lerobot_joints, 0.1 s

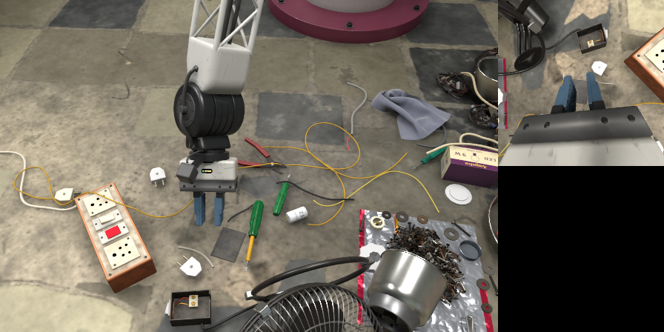R joints 65 81 35 34 -62 -18 -135, 516 -961 127, 50 -43 -75, -68 -73 -3, 21. Camera 880 -1168 746, -50 41 -76, 64 77 -1
{"j1.pos": 65.4, "j2.pos": 80.6, "j3.pos": 35.4, "j4.pos": 34.4, "j5.pos": -62.3, "j6.pos": -18.2, "j7.pos": -135.3, "grip.pos": 22}

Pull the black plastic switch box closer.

{"j1.pos": 65.0, "j2.pos": 86.3, "j3.pos": 33.8, "j4.pos": 25.5, "j5.pos": -69.7, "j6.pos": -18.9, "j7.pos": -129.2, "grip.pos": 22}
